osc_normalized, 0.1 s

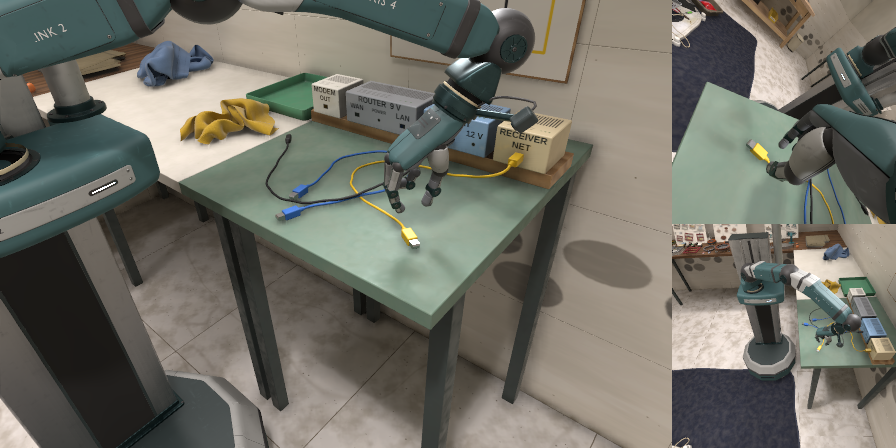R 434 417 62, -7 9 -99, -54 -84 -4, 15, tips 15 26 124, 15 68 125, 6 44 75. Base. Camera 749 -64 417, -58 59 -56, 74 67 -7

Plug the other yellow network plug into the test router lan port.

[0.005, -0.006, -0.013, -0.013, 0.005, -0.011, 0.69, 0.000, 0.000, 0.000, 0.000, 0.000, 0.000, 0.000, 0.000, 0.000, 0.000, 0.000, 0.000]
